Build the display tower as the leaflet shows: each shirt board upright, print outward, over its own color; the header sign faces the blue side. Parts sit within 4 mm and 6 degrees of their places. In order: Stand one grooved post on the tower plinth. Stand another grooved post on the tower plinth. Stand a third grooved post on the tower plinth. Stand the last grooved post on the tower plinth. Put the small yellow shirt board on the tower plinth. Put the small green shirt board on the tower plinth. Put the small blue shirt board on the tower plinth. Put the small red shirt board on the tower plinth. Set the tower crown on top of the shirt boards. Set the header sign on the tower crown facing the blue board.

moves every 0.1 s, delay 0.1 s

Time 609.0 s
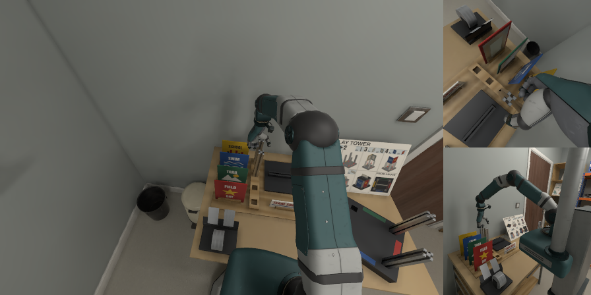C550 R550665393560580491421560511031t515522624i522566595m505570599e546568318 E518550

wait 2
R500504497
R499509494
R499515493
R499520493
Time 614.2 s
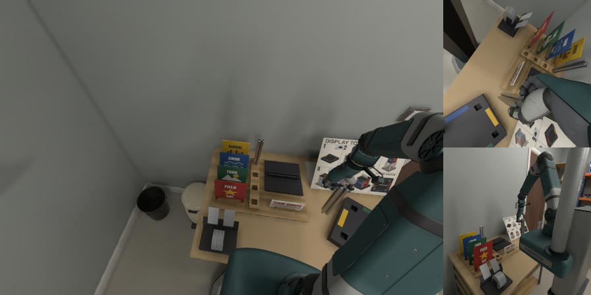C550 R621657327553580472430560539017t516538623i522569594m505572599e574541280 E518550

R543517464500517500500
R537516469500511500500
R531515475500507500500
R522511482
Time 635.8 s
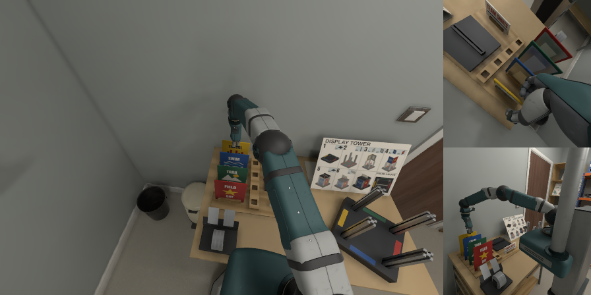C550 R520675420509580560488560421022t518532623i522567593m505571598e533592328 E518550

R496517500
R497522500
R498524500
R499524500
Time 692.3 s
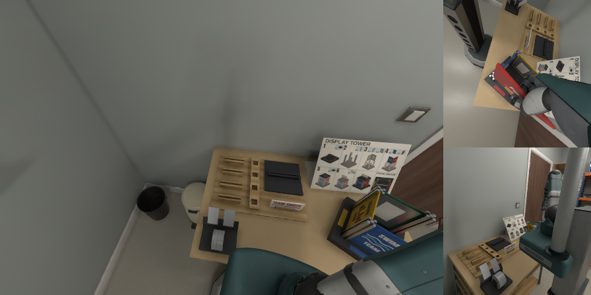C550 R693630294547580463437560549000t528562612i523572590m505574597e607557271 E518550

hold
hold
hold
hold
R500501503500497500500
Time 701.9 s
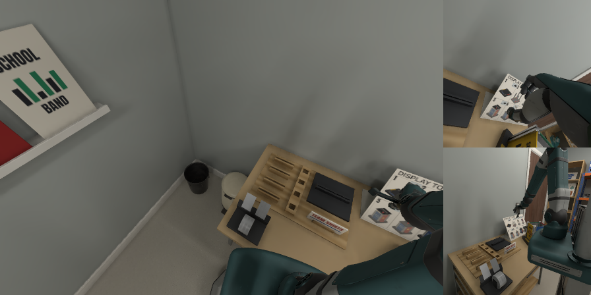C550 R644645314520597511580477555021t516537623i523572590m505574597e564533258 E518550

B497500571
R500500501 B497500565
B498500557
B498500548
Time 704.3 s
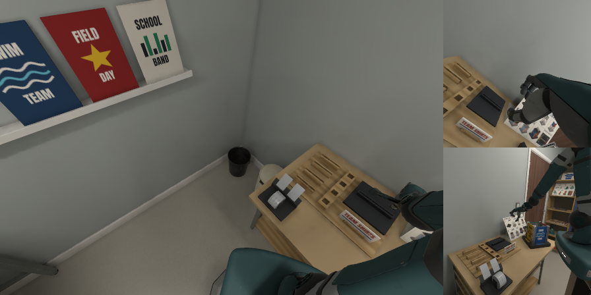C550 R644645313520597511580477555023t516535623i523572590m505574597e565533258 E518550

hold
Rt500501500
E487499
Rt500501500 E459498
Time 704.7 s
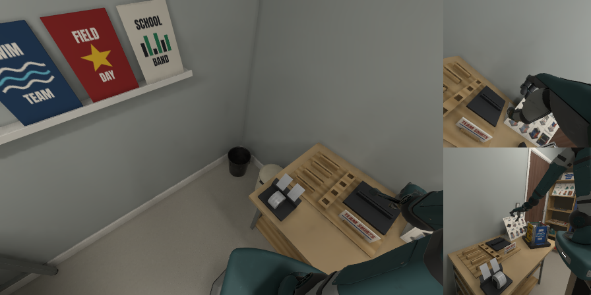C549 R643645315520597511580477556021t517536623i523572590m505574597e564533258 E517550

E424497
E393495
E374494
E371494
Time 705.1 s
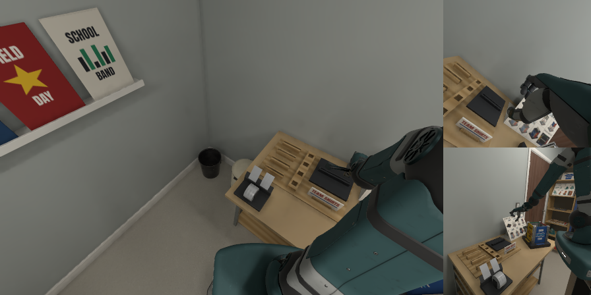C548 R603645362515597518553477581021t517537623i523572590m505574597e550533280 E496549

Rt499500500 E384495
Rt499498500 E414496
hold
hold
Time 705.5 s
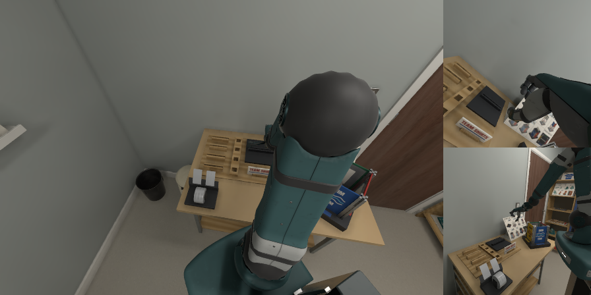C547 R541645392506597522516477596022t516536623i523572590m505574597e527534296 E472548

hold
Rt501501500
hold
Rt500502500
hold
Ri500500502
Rt499492502i499502515m500502505
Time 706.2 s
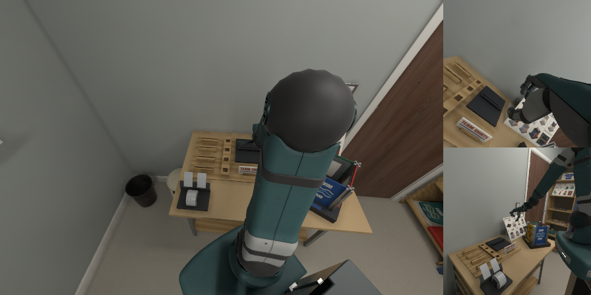C547 R537645393506597522513477596021t516537623i523572591m505574597e525534297 E470548

Rt499475504i499513530m500509516
Rt499461502i499528530m500521524
Rt500460498i499527517m499525521
Rt500473496m499522512
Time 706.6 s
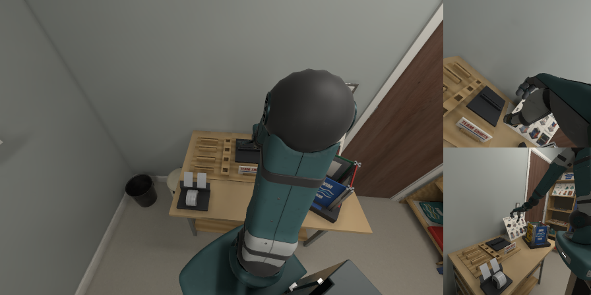C547 R537645393506597522513477596069t515508627i522594624m505589618e525534297 E470548

Ri499507499
Rm500505501
hold
R500502501t500509501i500487501m500490500
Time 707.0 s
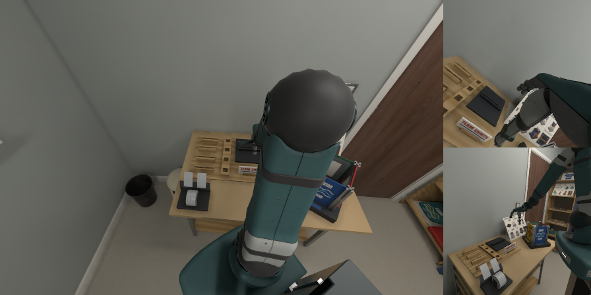C547 R537645393506597522513477596096t515488623i521606624m504606625e525534297 E470548

R501506505499500500500t500511501i500484501m500488500
R502513511t500514501i500487501m500488500
R504522519498500500500t500512500i500489500m500488500
R505532527496499500500t500512500i500490500m500488500
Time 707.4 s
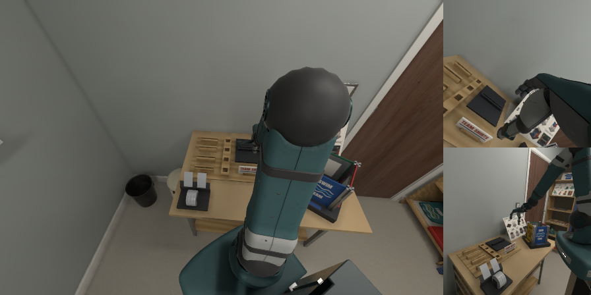C547 R538649397506598521513478597075t515501625i521590626m504594625e526536306 E470548

R507540535495499500500t500510500m500489500
R507546540495499500500t500509500m500497500
R508549542495499500500t500501500m500498500
R508549542495499499500t500506499i500494499m500497499
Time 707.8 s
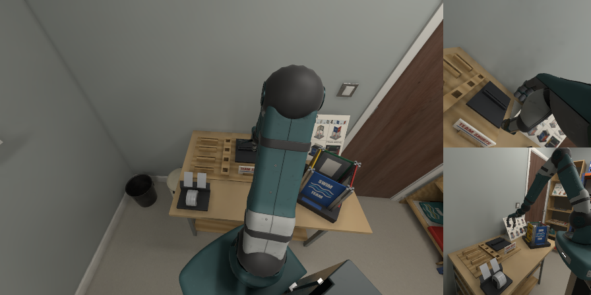C547 R541667411505599514512486598053t515513625i521581625m504583625e530548329 E470548

R508548542496499499500t501519497i500485498m500491499
R508548543496499500500t500503500i500498500m500498500
R508547544496499500500t500494501i500506501
R509546545496499500500
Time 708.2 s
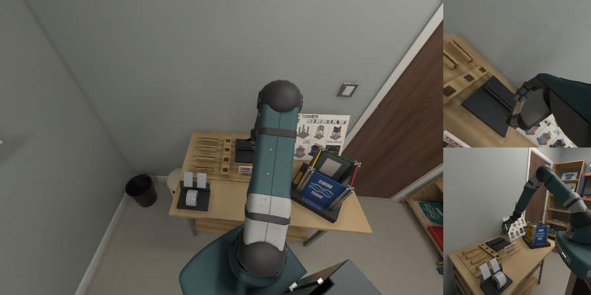C547 R544687429506600506511494599038t515522624i521573625m504578625e534568348 E470548

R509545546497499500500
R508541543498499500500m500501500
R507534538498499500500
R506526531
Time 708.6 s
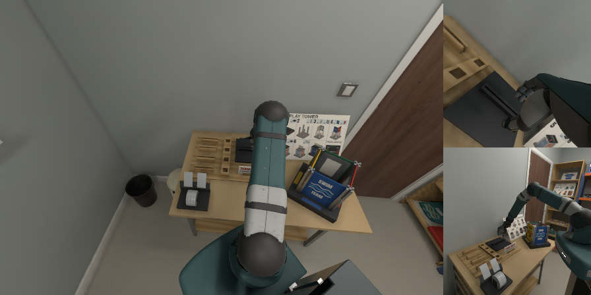C547 R547706447506600500509500600052t515513625i521580626m504580625e536591360 E470548

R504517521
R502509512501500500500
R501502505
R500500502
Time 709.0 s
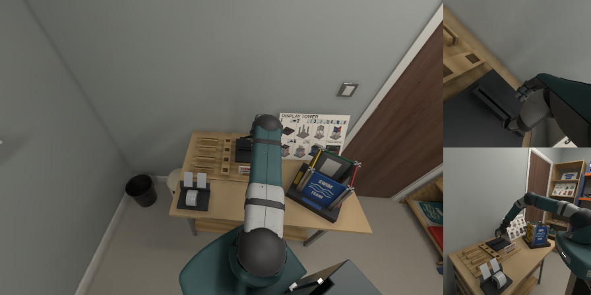C547 R549712455506600499509501600052t515513625i521580626m504580625e536600362 E470548

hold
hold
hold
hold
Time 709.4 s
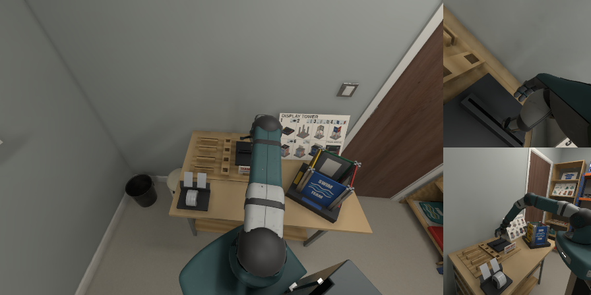C547 R549712455506600499509500600052t515513625i521580626m504580625e536600362 E470548

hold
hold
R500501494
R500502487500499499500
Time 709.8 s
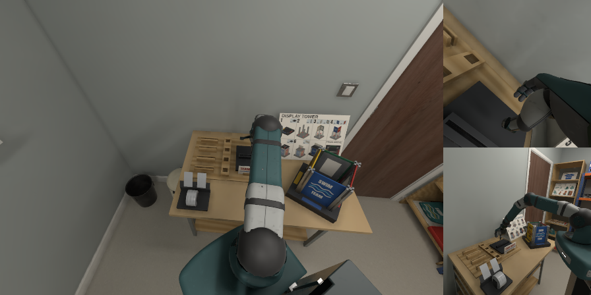C547 R549712455506600500509500600052t515513625i521580626m504580625e536599362 E470548

R499504475
R498508466
R498513467
R498518474499500500500
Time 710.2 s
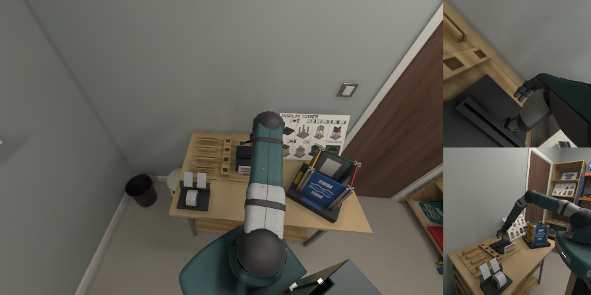C547 R548715444507600500509499600052t515513625i521580626m504580625e536593361 E470548

R499521486
R500520495
R500516499
R500512500
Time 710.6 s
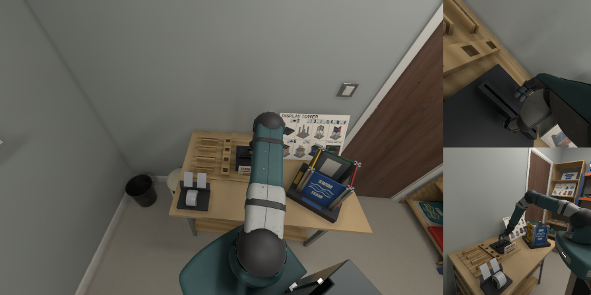C547 R548723438507600499509500600052t515513625i521580626m504580625e537598361 E470548

R500506500
hold
hold
Ri501500500
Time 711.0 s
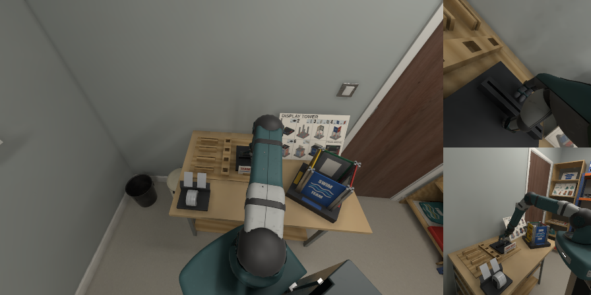C547 R548725439507600499509500600052t515513625i521580625m504580625e537599362 E470548

Rt500506500i501495500m500495500
hold
Ri500495500m500495500
Rt500505500i500495500m500495500
Rt500505500i500495500m500495500
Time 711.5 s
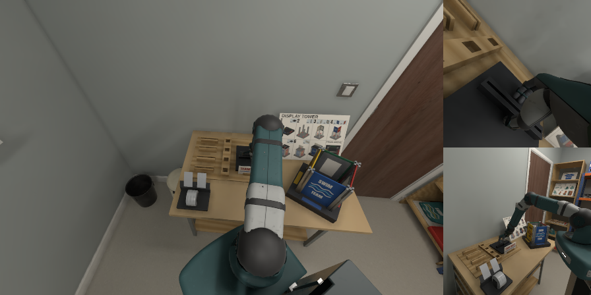C547 R548725439507600500509500600041t515519625i521577626m504574625e537599362 E470548

Ri500494500m500495500
Rt500505500i500494500m500495500
Rt500501499i500494499m500495500
Ri500494499m500495500
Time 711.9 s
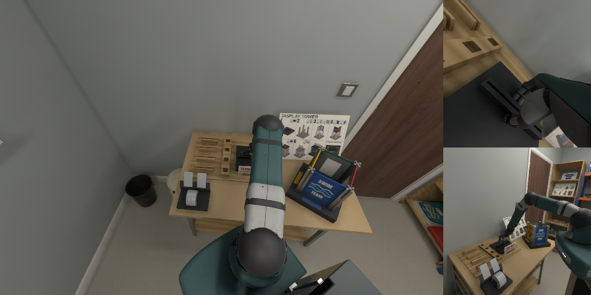C547 R548725439507600499509500600032t515522625i521571626m504568625e537599362 E470548

Ri500494500m500495500
Rm500495500
Rt500499500i500496500m500495500
Ri500494500m500495500
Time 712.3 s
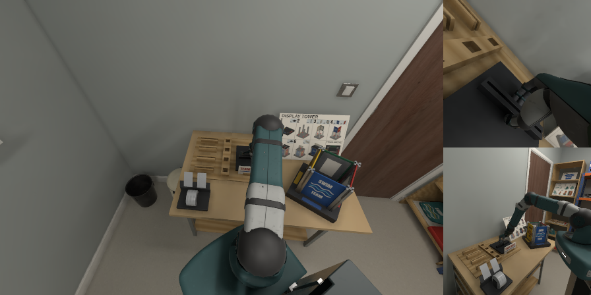C547 R548725439507600500509500600028t515521624i521567626m504562625e537599362 E470548

Ri500494500m500495500
Rt500501500i500495500m500500499
Rt500501500i500493499m500501499
Ri500494499
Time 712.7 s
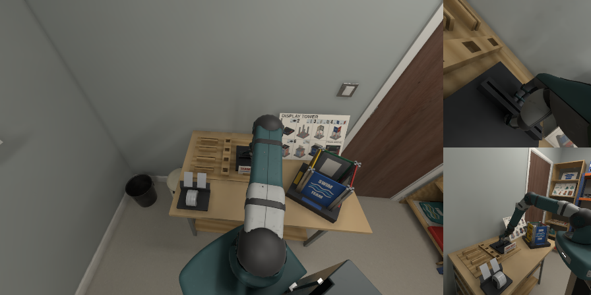C547 R548725439507600500509500600025t515521624i521561626m504561625e537599362 E470548

Ri500496500
Rt501512498i499493498m500497499
Rt502523495i499487495m500493498
Rt503530490i499481491m500491496
hold
Rt503530490i498480491m501490496
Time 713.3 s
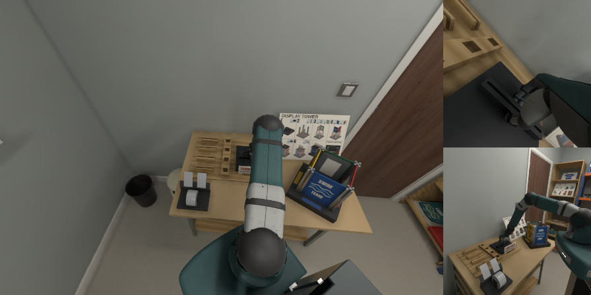C547 R548725439507600499509500600020t516524624i522559625m504560624e537599362 E470548

hold
hold
R501497500
R502491501
